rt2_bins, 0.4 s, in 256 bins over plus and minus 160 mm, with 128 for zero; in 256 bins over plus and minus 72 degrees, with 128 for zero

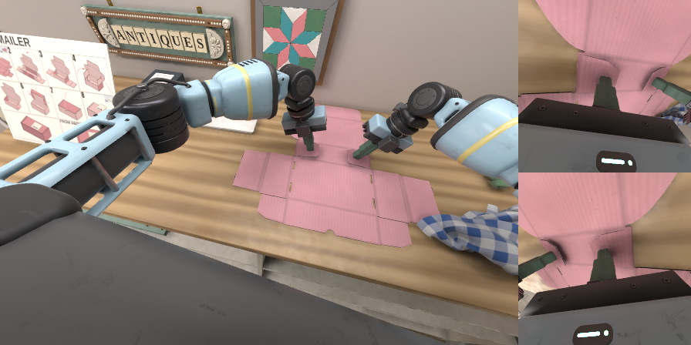R 648 -137 22, -2 38 -92, 9 -92 -38, 0. L 634 4 25, 3 -36 -93, 9 -93 36, 0. Base. Head 18 54. Camera 187 22 467, 56 18 -81, 31 -95 0

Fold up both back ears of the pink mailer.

0 128 128 128 128 128 128 254 128 127 121 128 128 128 254 128 128 128 128 128
